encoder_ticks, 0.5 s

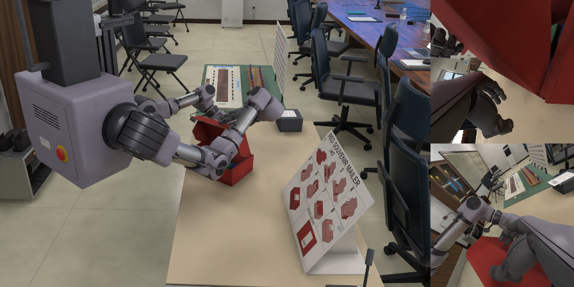R joints 47 -4 75 59 -103 28, 593 -20 1004, -58 70 -42, 81 51 -27, 52, tips 16 13 124, 23 80 125, 5 81 125, -14 81 122, -35 81 109. L joints 60 -9 33 38 -74 -112, 721 46 846, 48 -13 -87, 25 97 0, 40, tips 15 -19 124, 23 -74 125, 5 -74 125, -13 -75 122, -34 -75 110. Torso joints 396. Base. Camera -505 -918 1664, 67 57 -47, 65 -76 1
2588,1998,2901,2718,872,2363,52,16,13,124,23,80,125,5,81,125,-14,81,122,-35,81,109,2733,1942,2425,2475,1208,774,40,15,-19,124,23,-74,125,5,-74,125,-13,-75,122,-34,-75,110,396,0,0,2048

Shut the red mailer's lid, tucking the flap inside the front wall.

2464,1997,3079,2709,934,2231,52,15,13,124,24,81,126,5,81,125,-14,80,122,-35,81,109,2683,1917,2517,2443,1182,813,40,15,-19,124,23,-73,125,5,-74,125,-13,-75,121,-34,-75,110,396,0,0,2048
